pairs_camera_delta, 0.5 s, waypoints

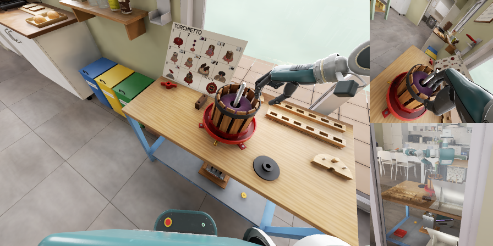R 264 -83 463, -11 50 86, -77 -59 24, 30, tips 15 24 124, 23 70 126, 6 69 126, -9 39 64, -21 39 59. Base. Camera 573, 0 -58 -81

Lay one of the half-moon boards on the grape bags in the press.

position x=-1 y=+0 z=-1 grip=+1 thumb thumb_x=+0 thumb_y=+0 thumb_z=+0 index index_x=-1 index_y=+0 index_z=+0 middle middle_x=+0 middle_y=+0 middle_z=+0 ring ring_x=-1 ring_y=+1 ring_z=+1 little little_x=+0 little_y=+0 little_z=+1 | base forward=+11 left=-5 turn_left=-2.8
